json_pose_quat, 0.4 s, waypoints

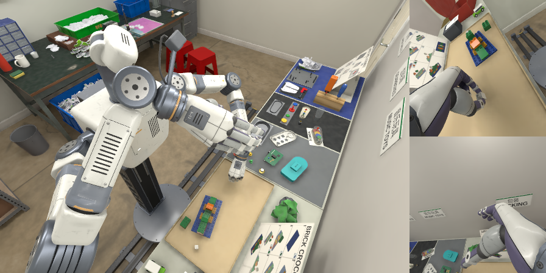R 485 7 724, 21 76 -62, 97 -24 4, 96, tips 15 -12 123, 21 106 124, 4 106 125, -13 107 122, -28 104 102. L 414 234 48, 0 0 -100, -21 98 0, 3, tips 15 -34 124, 16 -59 125, 6 -44 69, -10 -40 61, -21 -39 55. Base. Camera 610 -297 1052, -37 53 -77, 82 57 0
{"right": {"position": [0.485, 0.007, 0.724], "rotation": [0.254, -0.702, -0.563, -0.353], "gripper": 0.096, "thumb": [0.015, -0.012, 0.123], "index": [0.021, 0.106, 0.124], "middle": [0.004, 0.106, 0.125], "ring": [-0.013, 0.107, 0.122], "little": [-0.028, 0.104, 0.102]}, "left": {"position": [0.414, 0.234, 0.048], "rotation": [0.000, 0.108, -0.994, 0.001], "gripper": 0.003, "thumb": [0.015, -0.034, 0.124], "index": [0.016, -0.059, 0.125], "middle": [0.006, -0.044, 0.069], "ring": [-0.010, -0.040, 0.061], "little": [-0.021, -0.039, 0.055]}, "base": [0.000, 0.000, 0.000]}

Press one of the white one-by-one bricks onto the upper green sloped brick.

{"right": {"position": [0.485, 0.006, 0.724]}, "left": {"position": [0.417, 0.177, 0.107], "gripper": 0.000, "thumb": [0.016, -0.049, 0.119], "index": [0.018, -0.045, 0.120], "middle": [0.006, -0.044, 0.066], "ring": [-0.010, -0.041, 0.058], "little": [-0.021, -0.040, 0.052]}}
